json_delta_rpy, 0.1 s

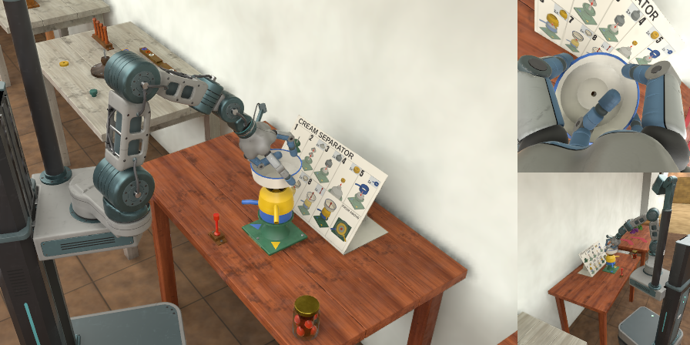R 560 5 251, 56 10 -83, 16 -99 -1, 138, tips 0 -73 156, 52 0 158, 0 84 157, 18 0 125. Base. Camera 197 -1358 1216, 18 80 -58, 98 -22 0

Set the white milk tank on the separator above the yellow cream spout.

{"arm": {"position": {"x": 0.2, "y": 0.5, "z": -3.8}, "rotation": {"roll": 0.1, "pitch": 0.3, "yaw": -0.1}, "grip": 0.77}}
